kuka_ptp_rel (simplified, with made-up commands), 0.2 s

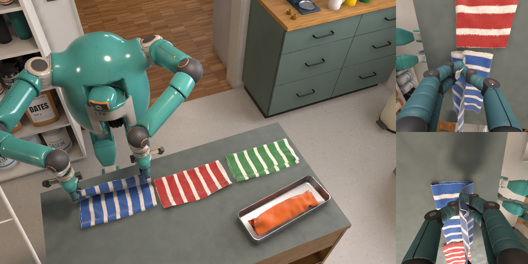R joints 83 52 -62 88 91 -98 -129, 495 -182 972, -8 0 -100, -100 -4 8, 0, tips 0 -3 146, 12 3 146, -12 4 148. L joints 113 43 -103 87 -64 71 60, 477 81 973, -7 0 -100, 100 3 -7, 0, tips 0 4 146, 12 -5 146, -12 -3 147. Torso joints 482. Base. Camera 1275 58 2101, -63 19 -76, 29 96 -1

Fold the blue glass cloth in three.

R: PTP_REL {A1 0.15, A2 -0.73, A3 -0.19, A4 -1.69, A5 0.10, A6 -0.23, A7 -0.93}
L: PTP_REL {A1 -0.50, A2 -0.55, A3 0.14, A4 -1.45, A5 0.47, A6 0.60, A7 -0.97}
